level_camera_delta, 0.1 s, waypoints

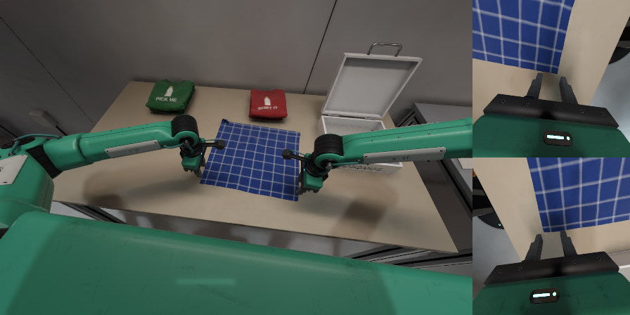R 224 590 290, -7 100 2, 19 -1 98, 38. L -131 590 356, 6 100 0, -18 1 -98, 36. Base. Head 8 55. Camera 1471, 0 82 57, 100 0 0

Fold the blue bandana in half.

R502537497500499501500 L501537501500500499500 B500500500 E499497
